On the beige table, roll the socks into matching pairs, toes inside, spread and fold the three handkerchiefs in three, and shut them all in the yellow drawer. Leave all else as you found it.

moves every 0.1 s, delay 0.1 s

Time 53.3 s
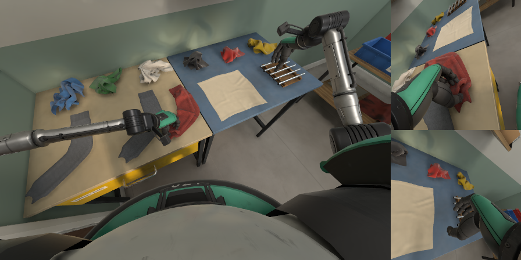C562 R592592382500600500512500599044t516517624i521576625m504576625r487576622l472578609e601572279 L475629319500600501441501419030t515475624i521431625m504430624r487431622l472429609e389555262 E492557

Lt500498500i500503500m500503501l500502500
hold
Lt500501500i500501500m500499501r500502500l500502500
Lt500493499i500503499m500501500r500503500l500503500
Lt500499500i500501500r500499500l501500500
Lt500498500i500502500m500500501r500502500l500502500
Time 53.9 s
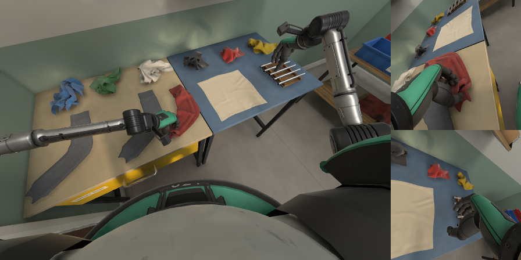C562 R592592382500600500512500599044t516517624i521576625m504576625r487576622l472578609e601572279 L475629319500600501441501419024t515472624i521434625m504432624r487435622l472433609e389555262 E492557

Lt501493498i500505499m500501500r500503500l500502500
Lt501487496i500508498m500503500l500503500
Lt501489497
Lt501492498i499506499m500502501r500502500l500502500
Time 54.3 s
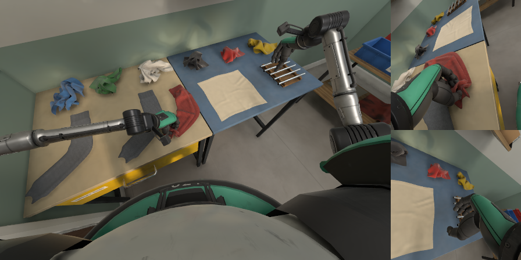C562 R592592382500600500512500599044t516517624i521576625m504576625r487576622l472578609e601572279 L475629319500600501441501419013t516464622i521438624m504434623r487437622l472435609e389555262 E492557

Lt501495499m500502501r500502500l500502500
Lt499511504i500496502m500501502r500498500l500498500
Lt499512504m500500502r500497500l500497500
Lt499507503i501498501m500502502r500499500l500499500
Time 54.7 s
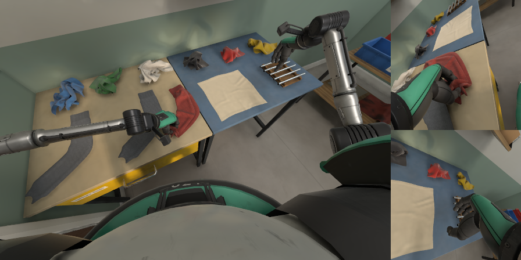C562 R592592382500600500512500599044t516517624i521576625m504576625r487576622l472578609e601572279 L475629319500600501441501419007t516461622i520441624m504437624r488439621l472437609e389555262 E492557

Lt500497500i500501500m500499501r500504500l500505500
Lt500497500m500500501r500502500l500502500
Lt500494498i500502499m500501500r500505500l500505500
Lt501489497i500505499m500502500
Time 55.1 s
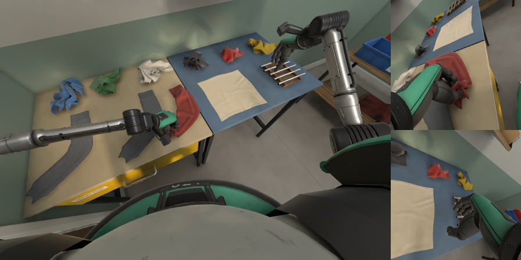C562 R592592382500600500512500599044t516517624i521576625m504576625r487576622l472578609e601572279 L475629319500600501441501419012t515466624i521440625m504437624r488440621l472438609e389555262 E492557

Lt500500501i500501500m500503501r500501500l500501500
Lt500502500i500498500m500498501r500501500l500501500
Lt500496498i500503499m500500501r500501500l500501500
Lt500499500i500502501m500503501r500501500l500501500
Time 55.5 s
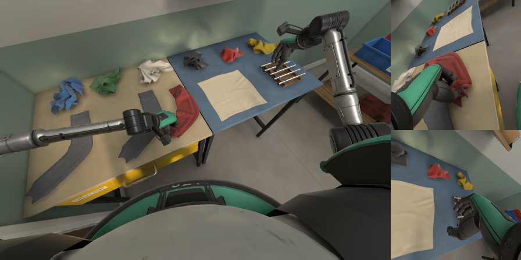C562 R592592382500600500512500599044t516517624i521576625m504576625r487576622l472578609e601572279 L475629319500600501441501419008t515463624i521441625m504439624r488442621l472440609e389555262 E492557

Lt500500501i500502501m500502501
Lm500503501
Lt500496499i500502499m500500501r500503500l500503500
Lt500498500i500502500m500500501r500502500l500502500
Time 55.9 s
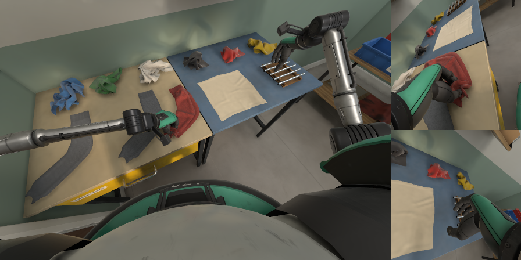C562 R592592382500600500512500599044t516517624i521576625m504576625r487576622l472578609e601572279 L475629319500600501441501419006t515463624i521443625m504442624r488443621l472441609e389555262 E492557

Lt500496500i500505500m500498501r500505500l500505500
Lt500496500r500505500l500505500
Lt500495500i500506500r500505500l500505500
Lt500493500i500504500r500505500l500505500
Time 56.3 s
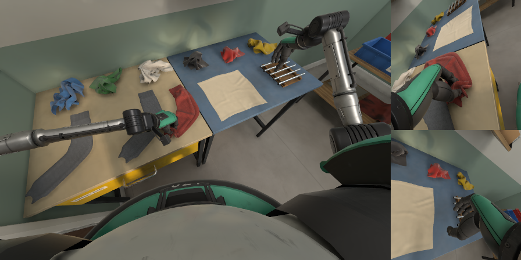C562 R592592382500600500512500599044t516517624i521576625m504576625r487576622l472578609e601572279 L475629319500600501441501419004t515462625i521445626m504441624r487449622l472447609e389555262 E492557

Lt500492499i500502499
Lt500492497i499507497m500500501r500501500l501500500
Lt501485495i499511497m500503500l501499500
Lt502478492i499513495m500504499
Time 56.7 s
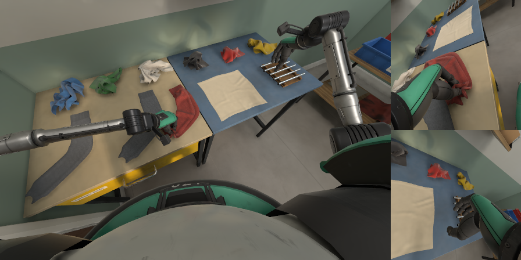C562 R592592382500600500512500599044t516517624i521576625m504576625r487576622l472578609e601572279 L475629319500600501441501419003t515463626i521447626m504441625r487452622l473450609e389555262 E492557

Lt502476491i499513495m500504499
hold
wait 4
L499499498
L498494498
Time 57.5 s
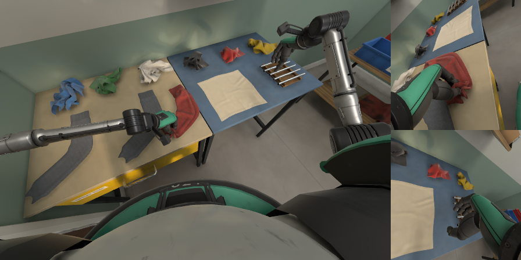C562 R592592382500600500512500599044t516517624i521576625m504576625r487576622l472578609e601572279 L475629319500600501441501419001t515461626i522446627m504443624r487451622l473449609e389555262 E492557

L498491498
L499488499
L500487500
L501486501
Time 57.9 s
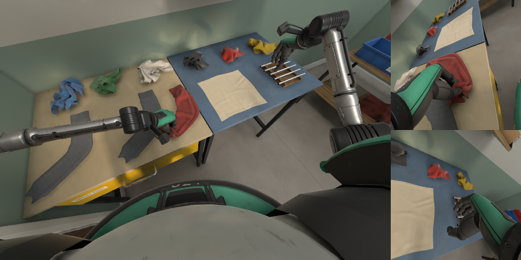C562 R592592382500600500512500599044t516517624i521576625m504576625r487576622l472578609e601572279 L475625318500600500441500419001t515461625i522446627m504443624r487451622l473449609e388553261 E492557

L502486502497500502500
L503485505495500504500
L506485509494500505500
L508486511493500505500
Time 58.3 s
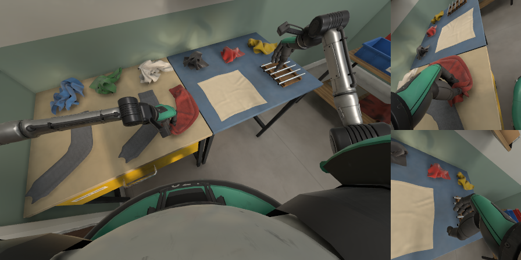C562 R592592382500600500512500599044t516517624i521576625m504576625r487576622l472578609e601572279 L476619319497600496441495419001t515461625i522446627m504443624r487451622l473449609e389550264 E492557

L509488512493500505500
L509491512493500505500
L510496513493500505500e519493523
L510500513493500506500
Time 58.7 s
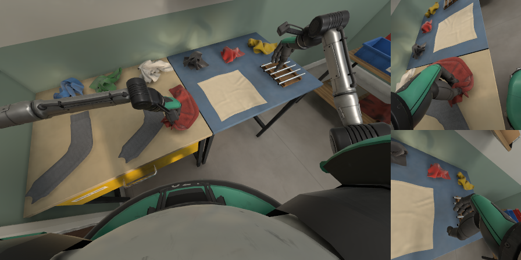C562 R592592382500600500512500599044t516517624i521576625m504576625r487576622l472578609e601572279 L479615323490598486442482420001t515461625i522446627m504443624r487451622l473449609e394548272 E492557

L510503514492500506500
L511504514492500506500
L510505514492500506500
L509506512493500506500
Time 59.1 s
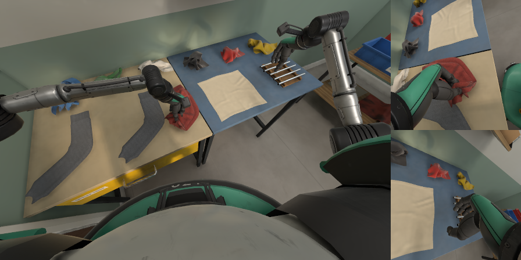C562 R592593382500600500512500599044t516517624i521576625m504576625r487576622l472578609e601572279 L483616328482595475444469423001t515461625i522446627m504443624r487451622l473449609e404547281 E492557

L507507510494500505500
L506508508496500504500
L505511507497500503500
L505514506497500503500
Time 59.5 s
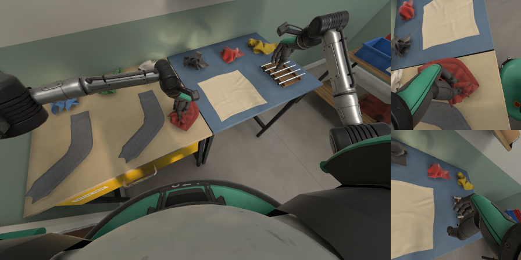C562 R592593382500600500512500599044t516517624i521576625m504576625r487576622l472578609e601572279 L485619332476591467447459426001t515461625i522446627m504443624r487451622l473449609e413548287 E492557

L504516505496500503500
L503515503497500502500
L502510502498500501500
hold
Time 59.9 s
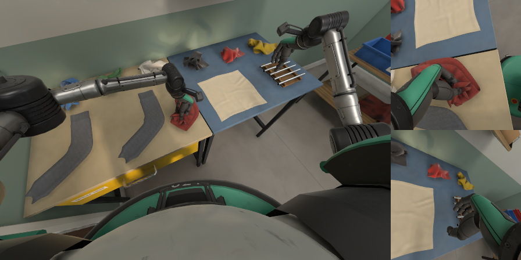C562 R592593382500600500512500599044t516517624i521576625m504576625r487576622l472578609e601572279 L487625334473588462448453428001t515461625i522446627m504443624r487451622l473449609e419550289 E492557

L500500500
hold
Lt502479492
L500500500501500499500t501484494i499510496m500502499r500498500l499498500
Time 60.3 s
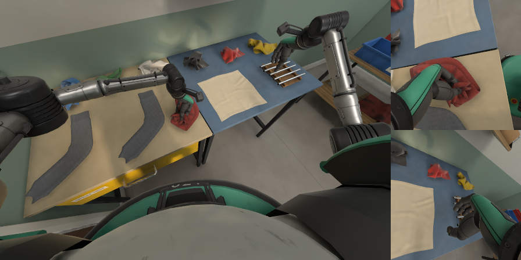C562 R592593382500600500512500599044t516517624i521576625m504576625r487576622l472578609e601572279 L487626334473588462448453429001t515461625i522446627m504443624r487451622l473449609e420551289 E492557

L500499501503500498500t500493497i499504498m500502500r500495500l499495500
L501499501503500498500t500505499i499494499m500497501r500490500l500492500
L501499501503500498500t500501499i499499499m500501501r500495500l500495500
L501499502503500498500t500507499i499493498m500496500r500492500l500494500
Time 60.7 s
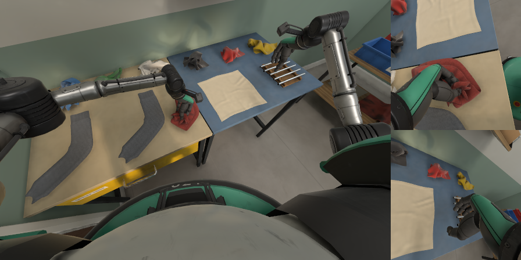C562 R592593382500600500512500599044t516517624i521576625m504576625r487576622l472578609e601572279 L487626335474590465447456427004t515462625i521444626m504442625r487445622l472443609e419551289 E492557

L502499502504500498500t500503500i500497499m500499500r500497500
L502499502503500498500t500508500i500493500m500493500r500492500l500493500
L502499502503500497500t500503500i500497501m500497500r500497500
L502499503503500497500t500507500i500493501m500492500r500492500l500492500
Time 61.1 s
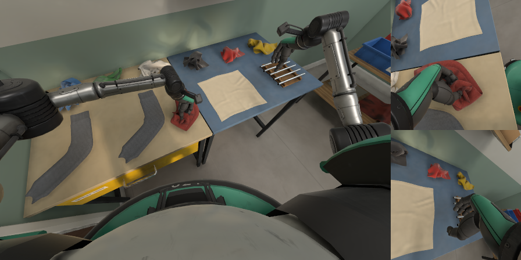C562 R592593382500600500512500599044t516517624i521576625m504576625r487576622l472578609e601572279 L488625336477592469446461425015t515468624i521438625m504438625r487438622l472437609e417551288 E492557

L502499503504500497500t500502500i500498500m500498500r500498500l500497500
L503499504504500497500t500506500i500494500m500494500r500494500l500494500
L504499505504500497500t500502500i500498500m500498500r500498500l500498500
L505499506505500497500t500504500i500496500m500496500r500496500l500496500
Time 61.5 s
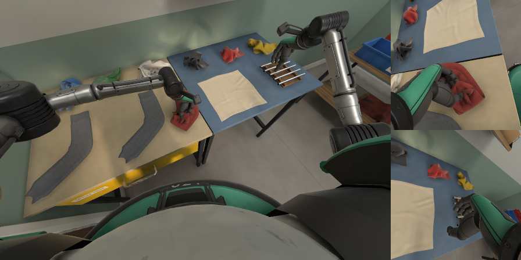C562 R592593382500600500512500599044t516517624i521576625m504576625r487576622l472578609e601572279 L489625337481595474444468423026t515473624i521433625m504433625r487432622l472430609e416552287 E492557

L506499507505500496500
L505499507505500496500m500498500
L505498507505500496500t500502500i500499500r500499500l500498500e498499500
L504498505505500496500i500499500m500499500r500499500e497498499
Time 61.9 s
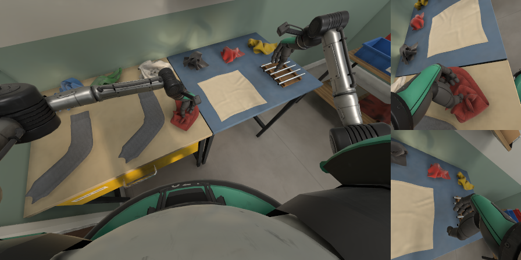C562 R592593382500600500512500599044t516517624i521576625m504576625r487576622l472578609e601572279 L492625341486597480443476421031t515476624i521430625m504430625r487429622l472428609e415553287 E492557

L502498503506500496500t500503500i500497500m500497500r500497500l500497500
L499494499507500495500
L497488495509500494500t500503500l500498500
L494480492509500493500t500503500i500497500m500497500r500497500l500497500
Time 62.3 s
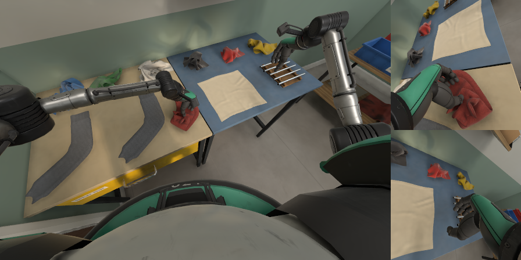C562 R592593382500600500512500599044t516517624i521576625m504576625r487576622l472578609e601572279 L492623342492599489442487420036t515479624i521427625m504427625r487427622l472425609e413552285 E492557

L493477491509500493500i500498500m500498500
L495484494506500495500
L499494497
hold
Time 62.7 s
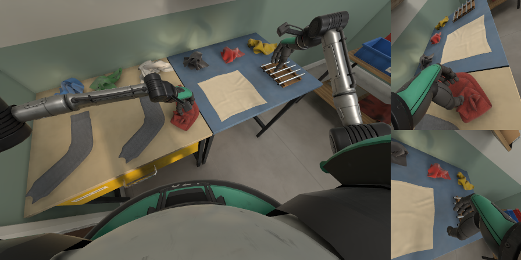C562 R592593383500600500512500599044t516517624i521576625m504576625r487576622l472578609e601572279 L491616340500600500441500419041t515481624i521425625m504425625r487424622l472422609e404552280 E492557

hold
hold
L501498499
L506496497501501499500
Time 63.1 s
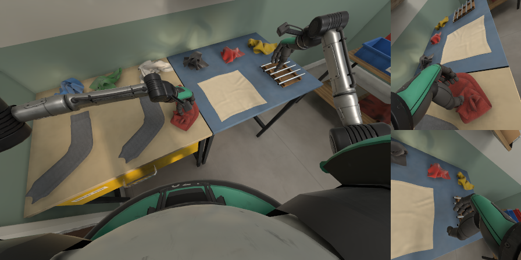C562 R592593382500600500512500599044t516517624i521576625m504576625r487576622l472578609e601572279 L491616339500600500441500419041t515481624i521425625m504425625r487424622l472422609e404552279 E492557

L513494495502502498500e503510498
L519491494502502497500e506518496
L522486493503502497500e508523495
L523481493504502496500e510527493
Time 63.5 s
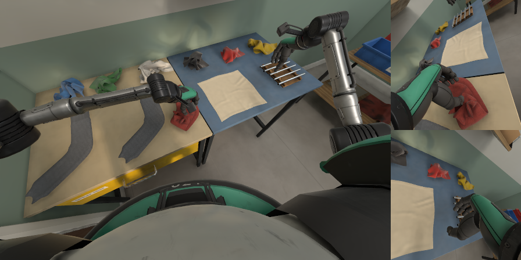C562 R592593382500600500512500599044t516517624i521576625m504576625r487576622l472578609e601572279 L496613338503600502439504420041t515481624i521425625m504425625r487424622l472422609e405555279 E492557

L522477493505501495500e512532489
L518474496505498494500e514535485
L510472500506495494500e515536481
L500472503505492494500e516538477
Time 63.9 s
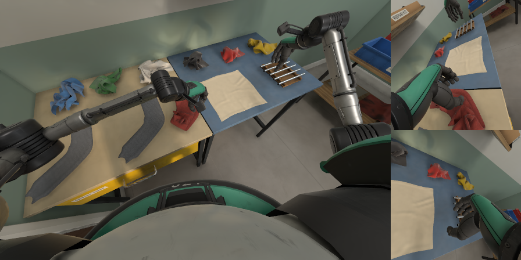C562 R592592382500600500512500599044t516517624i521576625m504576625r487576622l472578609e601572279 L505604336510599509440513421041t515481624i521425625m504425625r487424622l472422609e410567275 E492557

L487473506504488494500e517539472
L472479508503484495500e518538467
L458486508501481497500e518535463
L446495506499479499500e518531461
